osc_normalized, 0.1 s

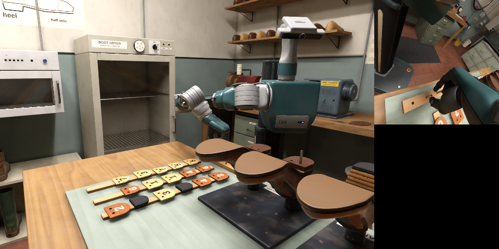R 186 -293 901, 1 0 -100, 15 99 0, 6, tips 15 32 124, 16 61 125, 6 44 74, -10 40 66, -21 39 59. Base. Camera 1098 -396 1208, -97 -2 -23, -3 100 1

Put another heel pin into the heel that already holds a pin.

[0.000, 0.000, 0.000, 0.000, 0.000, 0.000, 0.88, 0.000, 0.000, 0.000, 0.000, 0.000, 0.000, 0.000, 0.000, 0.000, 0.000, 0.000, 0.000, 0.000, 0.000, 0.000, 0.000, 0.000, 0.000]
